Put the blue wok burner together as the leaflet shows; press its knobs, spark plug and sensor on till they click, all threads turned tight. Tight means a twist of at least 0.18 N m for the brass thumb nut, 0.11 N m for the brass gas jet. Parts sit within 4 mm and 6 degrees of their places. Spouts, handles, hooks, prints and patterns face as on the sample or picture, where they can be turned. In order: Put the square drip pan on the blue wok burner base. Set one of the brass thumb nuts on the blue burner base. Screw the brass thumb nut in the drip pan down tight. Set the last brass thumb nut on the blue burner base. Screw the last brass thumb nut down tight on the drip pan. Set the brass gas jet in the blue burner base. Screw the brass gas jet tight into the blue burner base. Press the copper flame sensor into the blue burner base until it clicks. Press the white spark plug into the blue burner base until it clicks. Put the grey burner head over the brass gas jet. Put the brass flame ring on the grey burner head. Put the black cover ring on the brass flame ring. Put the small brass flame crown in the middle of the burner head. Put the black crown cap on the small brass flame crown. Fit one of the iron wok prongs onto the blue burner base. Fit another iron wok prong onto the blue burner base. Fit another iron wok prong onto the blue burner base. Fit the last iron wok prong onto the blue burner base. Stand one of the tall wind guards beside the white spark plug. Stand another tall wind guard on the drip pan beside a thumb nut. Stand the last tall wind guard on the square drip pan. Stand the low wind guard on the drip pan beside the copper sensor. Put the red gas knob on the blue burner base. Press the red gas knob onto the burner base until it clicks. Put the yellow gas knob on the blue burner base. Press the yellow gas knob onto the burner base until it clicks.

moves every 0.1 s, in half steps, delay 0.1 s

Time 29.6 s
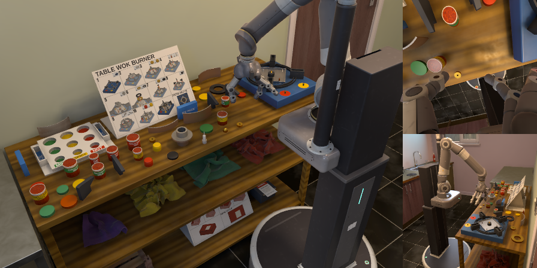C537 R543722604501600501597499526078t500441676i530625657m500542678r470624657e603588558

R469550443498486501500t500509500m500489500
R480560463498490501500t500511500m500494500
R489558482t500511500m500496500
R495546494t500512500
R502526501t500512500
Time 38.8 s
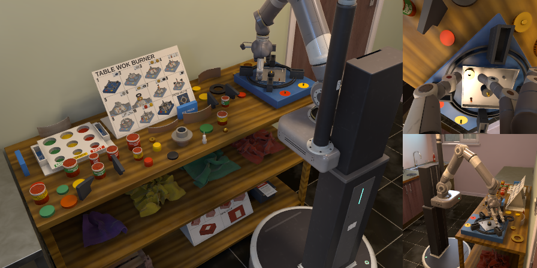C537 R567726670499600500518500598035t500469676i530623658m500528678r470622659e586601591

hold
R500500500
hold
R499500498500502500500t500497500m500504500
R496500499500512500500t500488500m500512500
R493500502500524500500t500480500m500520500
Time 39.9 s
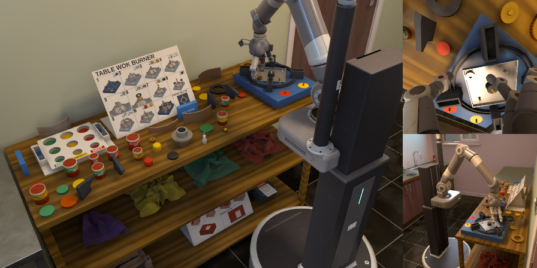C537 R564725671501600501547499588076t500450676i530623658m500549679r470622659e582602590

R487500502502536499500
R487502500502536499500
R489504501502536499500
R489510501502532499500
R491520501502524499500
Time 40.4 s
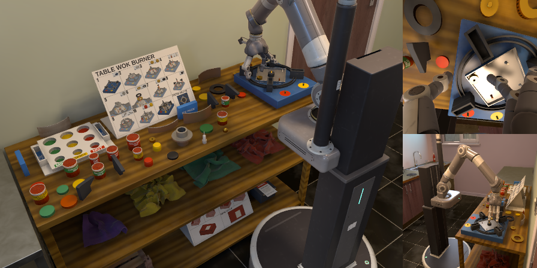C537 R561725671503600502575496566077t500449676i530623658m500549679r470622659e577604588

R495526503502514501500
R498528499500504500500
R500518500
R500506500
hold
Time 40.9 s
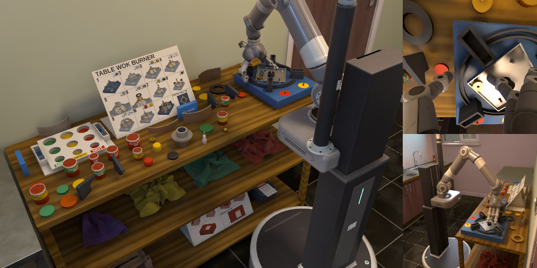C537 R559731671504600502582495557077t500449676i530623658m500549679r470622659e573606590

hold
hold
R481500486
R470500470
R500500446
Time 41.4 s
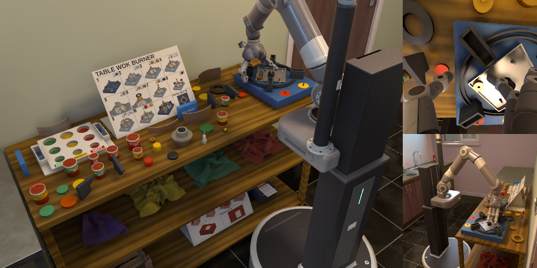C537 R558731671504600503582495557077t500449676i530623658m500549679r470622659e573606589

R541500435
R558500455m500490499
R539498503500502500500m500488499
R498502554m500496500
R462502570m500500501
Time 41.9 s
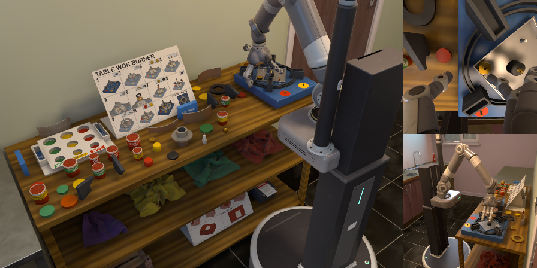C537 R564731661504600504582495557077t500449676i530623658m500549678r470622659e578601584

R448500534m500501500
R459500485m500501500
R502498446
R541498433
R556500454m500491500
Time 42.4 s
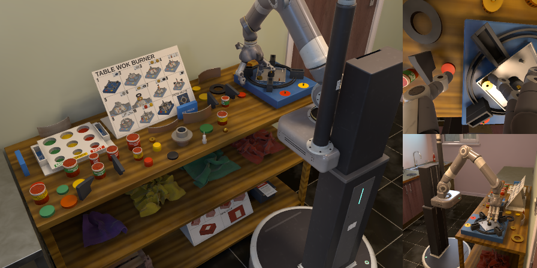C537 R556731666505600504582494557086t500449676i530623658m500558678r470622659e573604586

R539498502m500488500
R501502552m500496500
R462502570m500499500
R448500534m500501500
R459500485
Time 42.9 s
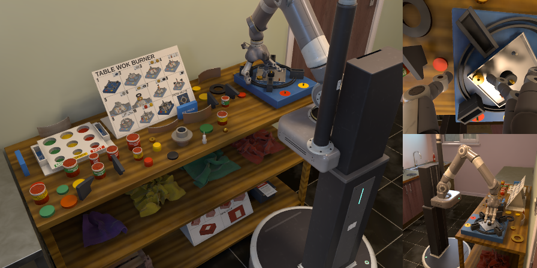C537 R561731670504600503582495557076t500449676i530623658m500548678r470622659e574605588

R502498446
R541498433
R556500454m500491499
R539498502m500488499
R501502552m500496500
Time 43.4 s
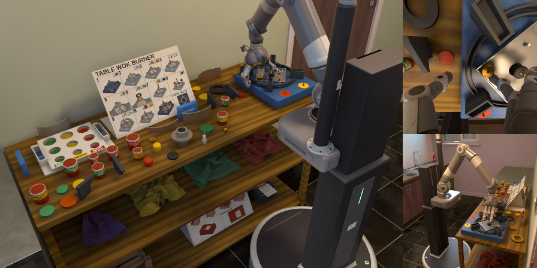C537 R563731660504600503582495557080t500449676i530623658m500552678r470622659e577601583

R462502570m500499500
R448500534m500501501
R459500485m500501500
R502498444
R542498431
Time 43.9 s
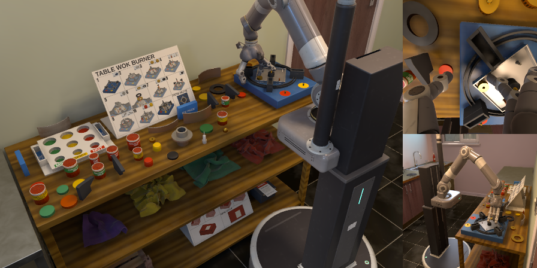C537 R556732670505600502582495557077t500449676i530623658m500549678r470622659e572606588

R558500455m500491500
R539498503m500488500
R499502552m500496500
R462502570m500499500
R448500534m500501500
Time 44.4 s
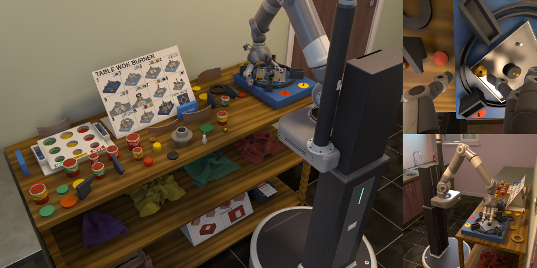C537 R563731665504600503582495557076t500449676i530623658m500548678r470623659e576603586

R460500486
R502498444
R542498431
R556500454m500491500
R539498503m500488500
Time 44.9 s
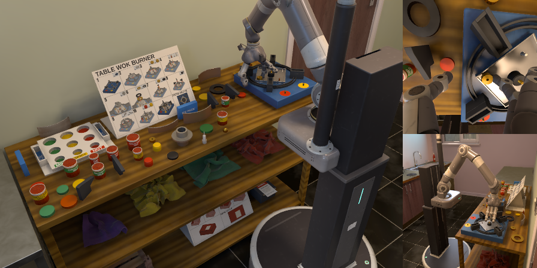C537 R560732662504600503582495557086t500449676i530623658m500559678r470623659e576602584

R498502554m500496500
R466502571m500499500
R467500546m500501500
R487500515
hold
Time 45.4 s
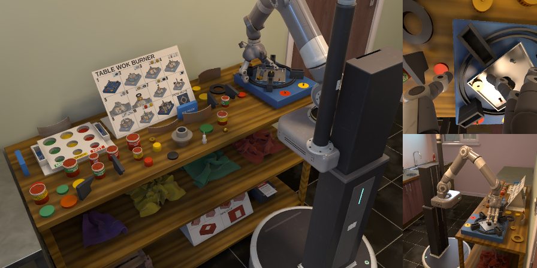C537 R559732672505600502582495557076t500449676i530623658m500548678r470623659e573606590

hold
R481500486
R470498470502500501500
R500498446
R541500433
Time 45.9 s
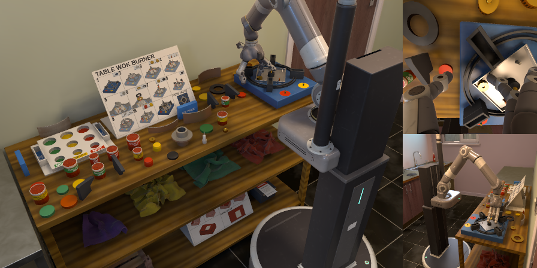C537 R556731669504600503582495557077t500449676i530623658m500549678r470623659e573606588

R558502455
R539498503m500488500
R499502552m500496500e478522531
R462502570m500499500
R448500534
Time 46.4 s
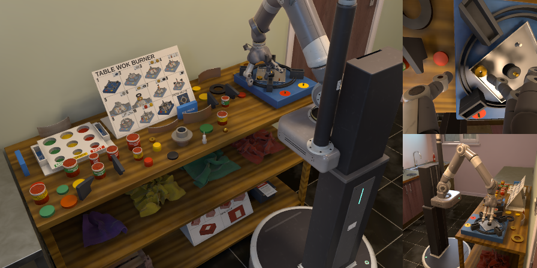C537 R563731665504600504582495557076t500449676i530623658m500549678r470623659e576603585

R460500486m500501500
R502498446
R541498433
R556500454m500491500
R541498502m500488500
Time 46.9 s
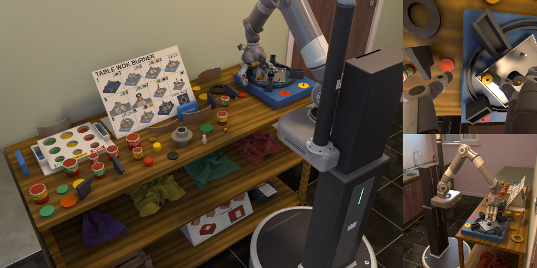C537 R560732663504600504582494557087t500449676i530623658m500559678r470623659e575602583

R499502552m500496500
R460502569m500499500
R448500534m500501500
R460500486
R502498446
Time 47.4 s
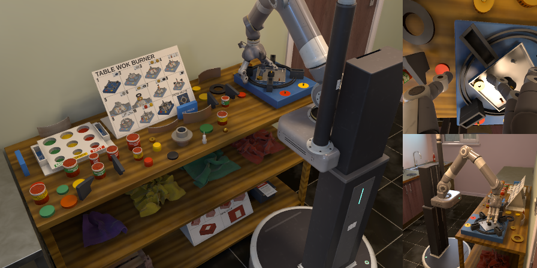C537 R557732671504600503582495557076t500449676i530623658m500549678r470623659e572606589

R541498433
R556500454m500492499
R541498502m500488499
R499502552m500496500
R462502570m500499500
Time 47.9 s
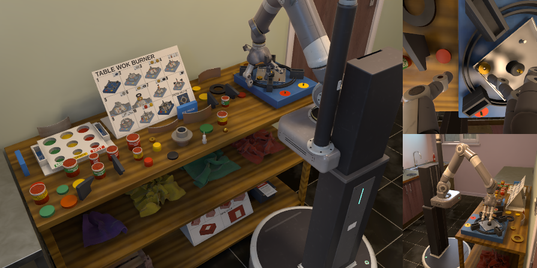C537 R564731662504600504582494557078t500449676i530623658m500550678r470623659e577601583

R448500534
R459500485m500501500
R502498446
R542498431
R558500455m500492500
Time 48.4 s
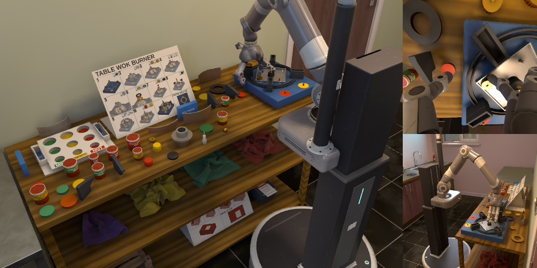C537 R556731667504600504582494557085t500449676i530623658m500557678r470623659e573604585

R541498502m500488500
R499502552m500496500
R460502569m500499500
R448500534
R460500486
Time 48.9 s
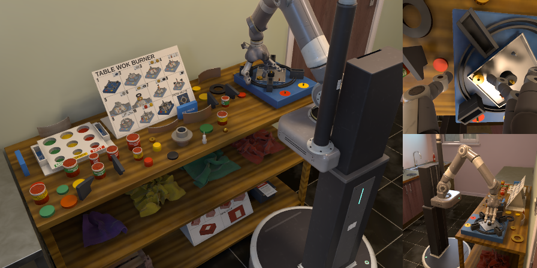C537 R561731670504600503582495557076t500449676i530623658m500549678r470623659e574605588

R502498446
R541498433
R556500454
R541498502m500488500
R501502552m500496500
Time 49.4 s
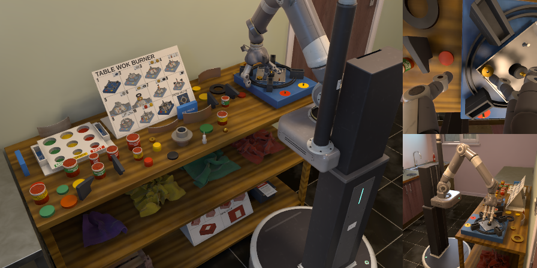C537 R563731660504600504582494557080t500449676i530623658m500552678r470623659e577601582

R464502570m500499500
R467500546m500501500
R487500515
hold
hold
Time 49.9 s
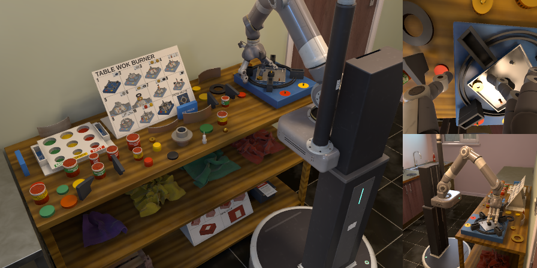C537 R559731672505600503582494557077t500449676i530623658m500549678r470623659e572606590

R481500486
R470500468
R500500444500500500500
R541500433
R556500454m500491500
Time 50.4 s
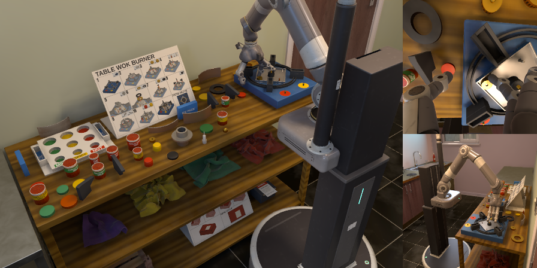C537 R556731666504600504582494557086t500449676i530623658m500558678r470623659e573604585

R539498503m500487500
R498502554m500496500
R462502570m500499500
R450500535m500501500
R459500485
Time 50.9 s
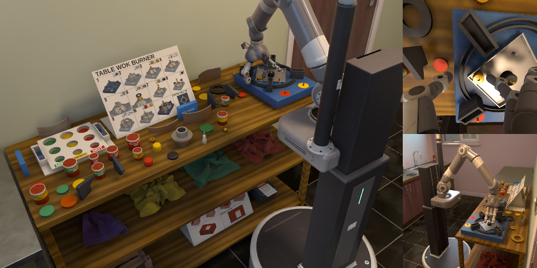C537 R561731670504600503582495556076t500449676i530623658m500548678r470623659e574605588

R502498446m500501500
R541498433
R556502454m500491499
R541498502m500488500
R501502552m500496500
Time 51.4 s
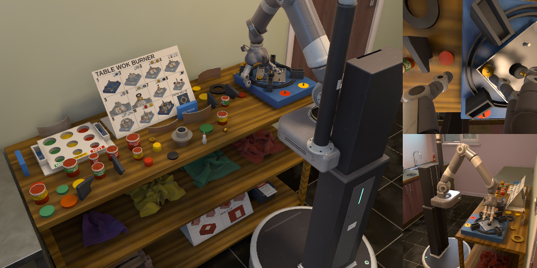C537 R562731660504600504582495557080t500449676i530623658m500552678r470623659e577601583

R462502570m500499500
R448500534m500501500
R459500485
R502498446
R541498433
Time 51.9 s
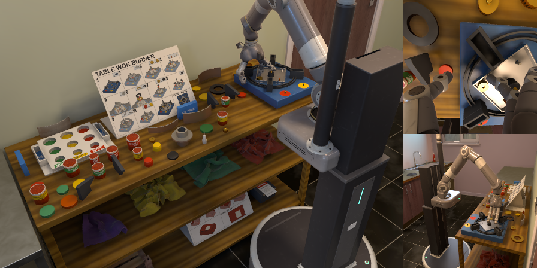C537 R556732669504600503582495557077t500449676i530623658m500549678r470623659e572606588

R556500454498502501500
R539498502m500488500
R501502552m500496500e480524530
R462502570m500499500
R448500534
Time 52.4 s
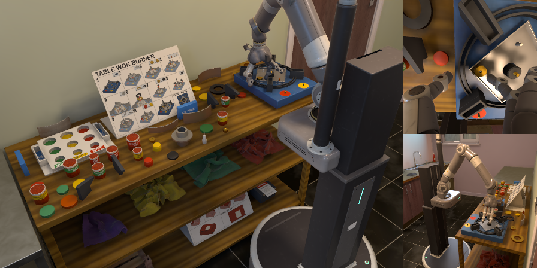C537 R563731666503600503582495557076t500449676i530623658m500549678r470623659e576603586

R459500485m500501500
R502498444
R542498431
R556500454m500491500
R539498503m500488500
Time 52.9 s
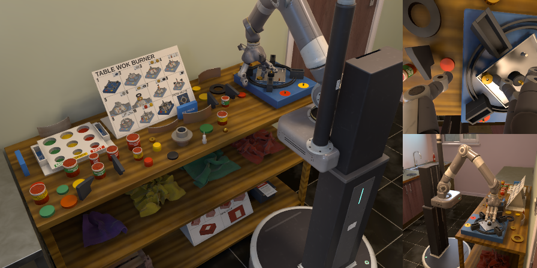C537 R560732662504600503582495557087t500449676i530623658m500559678r470623659e575602583

R499502552m500496500
R462502568m500499500
R448500534m500501500
R460500486
R502498446
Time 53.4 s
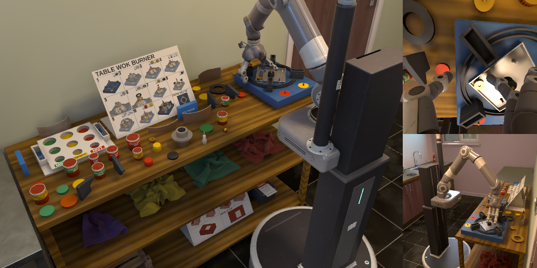C537 R557732671504600503582495557076t500449676i530623658m500549678r470623659e572607589

R541498433
R556500454m500491499
R539498502m500487500
R499502552m500496500
R462502570m500499500
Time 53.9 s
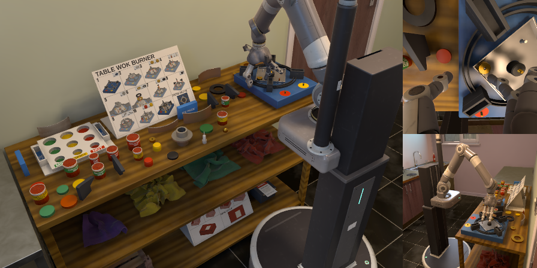C537 R564731662503600504582495557077t500449676i530623658m500550678r470623659e577601583

R448500534m500501500
R460500486
R502498444m500501500
R542498431
R556500454m500491500
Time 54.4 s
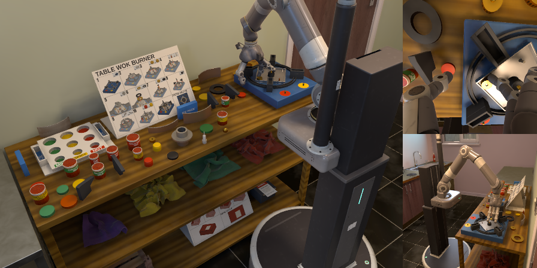C537 R555731668504600503582495557080t500449676i530623658m500552678r470623658e573605585

R539498503m500488500
R499502552m500496500
R466502571m500499500
R467500546m500501500
R487500515
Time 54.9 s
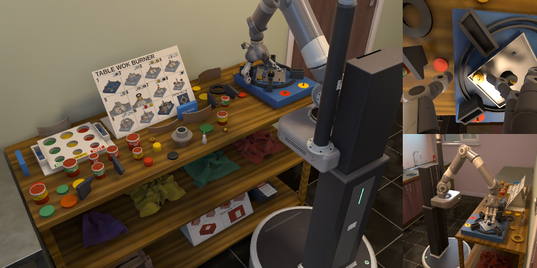C537 R561731670504600503582495557076t500449676i530623658m500549678r470623658e574605588

R502498501
hold
hold
hold
R485500487
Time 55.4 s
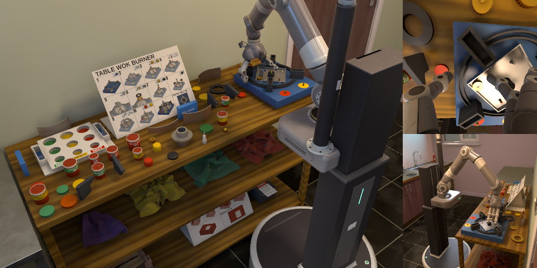C537 R559731672504600503582495557077t500449676i530623658m500549678r470623658e572607589

R473500473
R485500466501500498500
R509500469
R515500477
Rm500491500
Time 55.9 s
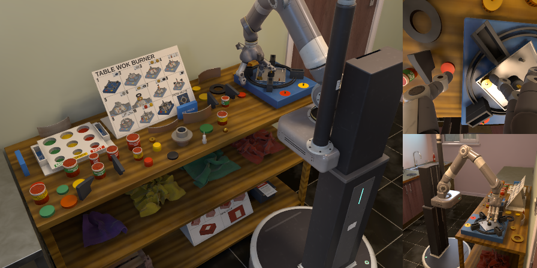C537 R557732667504600504582494557085t500449676i530623658m500557678r470623658e572605586

Rm500488500
Rm500486499
R498500493m500484499
R504500495m500483499
R515500500m500481499
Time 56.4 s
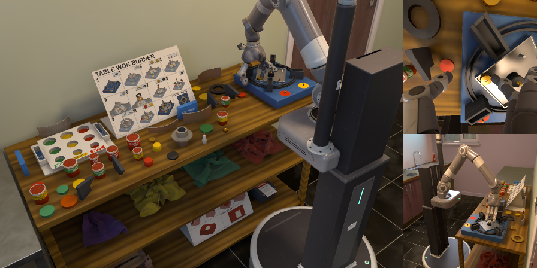C537 R558731666504600504582494557086t500449676i530623658m500558678r470623658e573604585

R519500506m500481498
R517500514m500483498
R500500519
R480500523m500492499
R469500513m500496500
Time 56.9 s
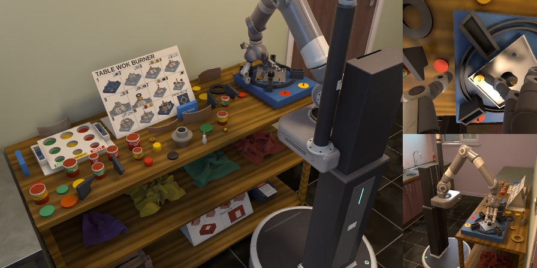C537 R561731669504600503582495557070t500449676i530623658m500542677r470623658e574605587

R471500493m500501500
R485500474m500508501
R504500468m500506501
R513502472m500503501
R515502477
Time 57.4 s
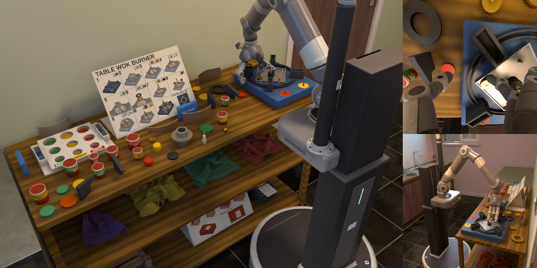C537 R556731668504600504582494557079t500449676i530623658m500551678r470623658e572605586

Rm500493500
Rm500490500
Rm500488500
Rm500486500
R512504495m500485499
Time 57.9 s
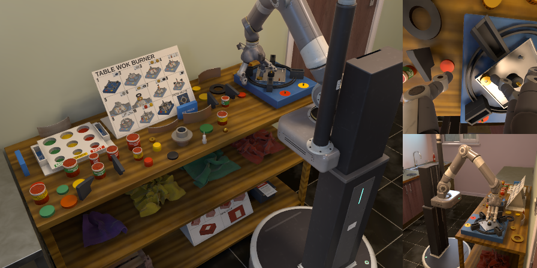C537 R557731666505600504581494558085t500449676i530623658m500558678r470623658e573604585

R521504498m500483499
R524504505m500484499
R517502512m500486499
R496502520
R477500522
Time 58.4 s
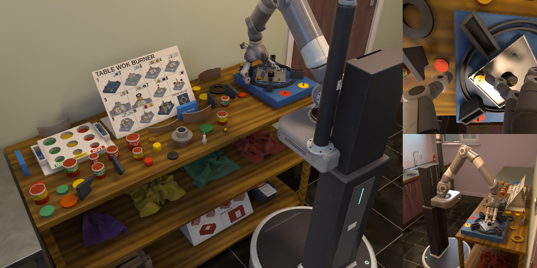C537 R561731668505600503582494557071t500449676i530623658m500543677r470623658e574605587

R469500507m500498500
R476500484m500505501
R492498470m500507501
R509500469m500505501
R516502476m500501500
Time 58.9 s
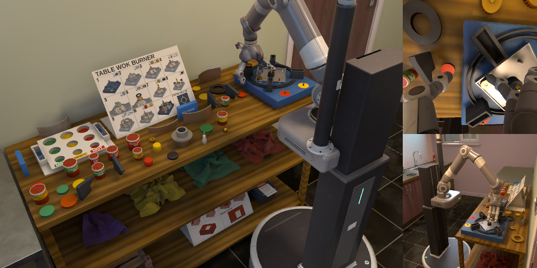C537 R555731668504600504582494558078t500449676i530623658m500550678r470623658e572606586

R515502477
hold
R511504485m500494500
R513504485m500498500r500501499
R522504490t500503500i500500499m500494500r500499500
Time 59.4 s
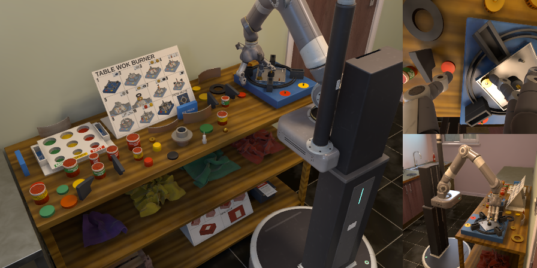C537 R556731667504600505580494560083t500449676i530623658m500555678r470623658e573604585

R531504493t500506499i500496503m500489499r500496503
R530506497499510496500t500508499i500492506m500487499r500493506
R511504505505506491500t500497500i500507494m500497500r500508493
R501508504508500488500t500494500m500501500r500510491
R500508500510496486500r500508493
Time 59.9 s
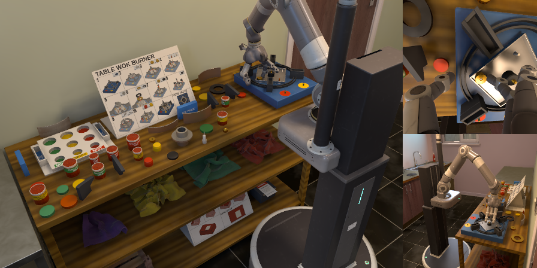C537 R561732667509599506582490557072t500453676i530617664m500548678r470620662e572605585

R503508497513494485500i500505496
R501508498511494485500
R499506498507496490500
hold
hold
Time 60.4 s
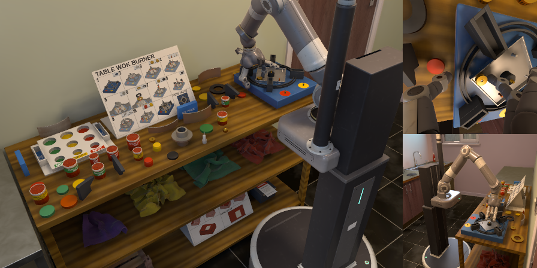C537 R561734666519597515577476559079t500448676i530625657m500550678r470625657e566606580

hold
Rt500504500m500497500
Rt500512500m500488500
Rt500512500
Rt500512500m500499500
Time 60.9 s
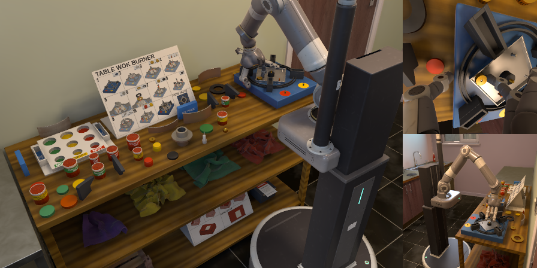C537 R561734667519597515577476559070t500453676i530625657m500546678r470625657e566606580

Rt500503499i500499501m500494499
Rt500514497i500495504m500475495r500496504
Rt500526493i500493506m500455486r500493506
Rt500536489i500493506m500444478r500493506
R500500500500502500500t500536489i500492506r500492506
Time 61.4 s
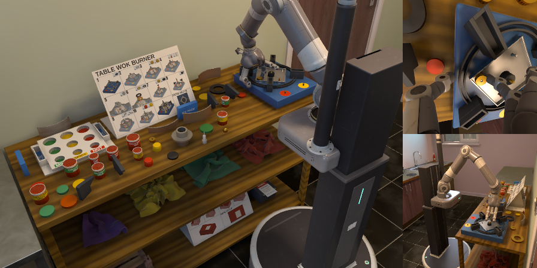C537 R561734667519597515577476559066t500455676i530620661m500545678r470620661e566606580

Rt500538489i500492506m500444478r500492506
Ri500492506r500492506
R501500498501504498500i500492505r500492505
R502500499501506498500i500492505r500492505
R503500497502508501500i500493504r500493504
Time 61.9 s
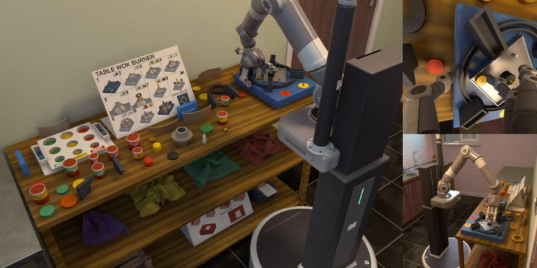C537 R561734667519597514577476559066t500456675i530608670m500545678r470608669e566607581

R504500495502510501500i500493504r500493504
R504500495501510498500i500494503r500494503
R504500493501512498500i500495503r500495503
Ri500496502r500496502
R505500491502512501500i500496502r500496502
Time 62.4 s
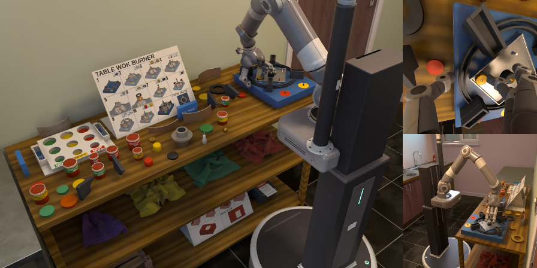C537 R561734667519597513579477556066t500455675i530600674m500545678r470600674e565607581

Ri500498501r500498501
Ri500498500r500498501
R504500493i500499500
Rt500536490i500499500m500446480r500499500
R504500495501504498500t500518496m500472494
R501500498501496498500t500499500i500501500m500500501r500501500
R500500500502496501500t500498500m500501500
